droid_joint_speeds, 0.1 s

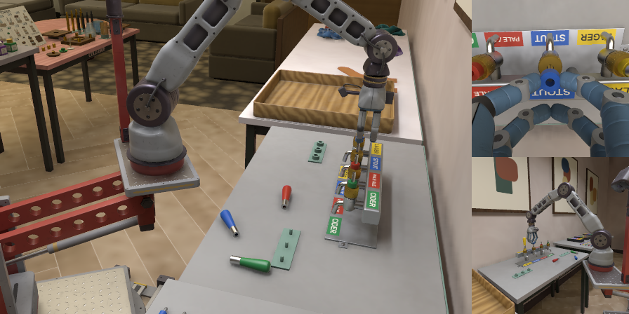R joints 24 31 91 0 58 -79, 854 -246 178, 1 0 -100, 57 82 0, 16, tips 18 -16 146, 18 16 146, -18 6 143, -18 -7 143. Torso joints 316. Base. Camera 130 -1254 700, 29 85 -45, 95 -31 2

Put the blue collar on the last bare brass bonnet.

[0.00, 0.11, 0.08, 0.00, -0.19, 0.00, 0.99, 0.000, 0.000, 0.000, 0.000, 0.000, 0.000, 0.000, 0.000, 0.000, 0.000, 0.000, 0.000, 0.000, 0.000, 0.000, 0.00]
